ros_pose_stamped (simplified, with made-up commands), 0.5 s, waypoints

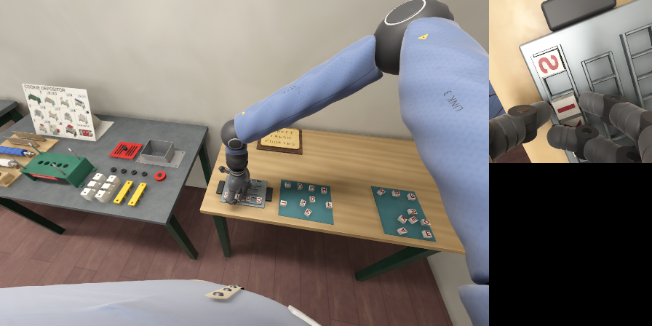R 540 201 36, 1 -1 -100, 97 -23 1, 12, tips 0 -31 176, 15 18 176, -15 -11 160. Base. Camera 130 25 795, 60 22 -77, 34 -94 0
pose: {position: {x: 0.5397, y: 0.2015, z: 0.0363}, orientation: {x: 0.784, y: 0.620, z: 0.000, w: 0.004}}
gripper: {position: 0.0118}
thumb: {thumb_x: 0.0000, thumb_y: -0.0309, thumb_z: 0.1762}
index: {index_x: 0.0152, index_y: 0.0176, index_z: 0.1759}
middle: {middle_x: -0.0152, middle_y: -0.0107, middle_z: 0.1597}
base: {forward: 0.0000, left: 0.0000, turn_left: 0.000}

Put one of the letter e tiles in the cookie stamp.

pose: {position: {x: 0.5400, y: 0.1977, z: 0.0560}, orientation: {x: 0.784, y: 0.620, z: 0.000, w: 0.004}}
gripper: {position: 0.0110}
thumb: {thumb_x: 0.0000, thumb_y: -0.0307, thumb_z: 0.1761}
index: {index_x: 0.0152, index_y: 0.0178, index_z: 0.1774}
middle: {middle_x: -0.0152, middle_y: -0.0107, middle_z: 0.1596}
base: {forward: 0.0000, left: 0.0002, turn_left: 0.000}
